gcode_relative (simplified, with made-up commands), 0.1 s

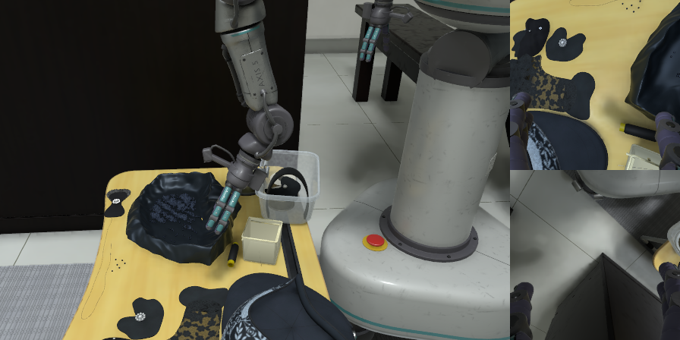R 240 -160 541, 0 0 -100, 0 100 0, 83, tips 0 -50 96, 8 49 97, -8 49 97. L 228 361 393, 19 52 -83, 64 -71 -30, 83, tips 0 49 96, 8 -49 97, -8 -49 97. Camera -200 780 838, 55 -66 -52, -76 -65 1

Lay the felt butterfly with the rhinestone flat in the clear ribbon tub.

T2 G91 G1 X-6.7 Y22.6 Z-4.1 A1.7 B-0.5 C1.8 S83.2
